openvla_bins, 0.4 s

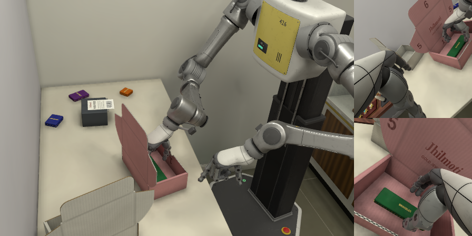R -81 164 1435, -7 81 58, -87 23 -44, 65, tips 12 10 134, 26 91 136, 7 91 135, -11 44 71. L 136 193 1188, -15 81 57, 99 8 15, 74, tips 9 10 133, 16 -113 134, 7 -47 80, -11 -43 71. Base. Camera 1037, 7 -81 -58

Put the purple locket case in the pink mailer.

121 77 128 134 127 130 159 128 128 128 128 128 128 128 128 128 128 128 128 128 128 128 128 128 128 182 128 128 128 128 128 128 128 128 128 128 128 128 128 128 128
